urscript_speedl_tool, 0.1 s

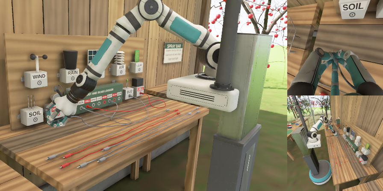R -389 419 1059, -63 77 5, 77 62 11, 8, tips 0 -11 142, 11 -3 146, 8 9 143, -8 9 143, -10 -2 145. Base. Camera 514, 1 25 97, 100 -6 0

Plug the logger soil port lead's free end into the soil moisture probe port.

speedl(in_tool([0.110, -0.042, 0.103, 0.38, 0.75, 0.80]), a=5)
rq_move(230)
set_thumb([0.000, 0.030, -0.025])
set_index([0.005, -0.001, 0.015])
set_middle([0.010, -0.010, -0.005])
set_ring([-0.010, -0.015, -0.005])
set_little([0.010, -0.017, 0.009])
set_base([0.000, 0.000, 0.00])
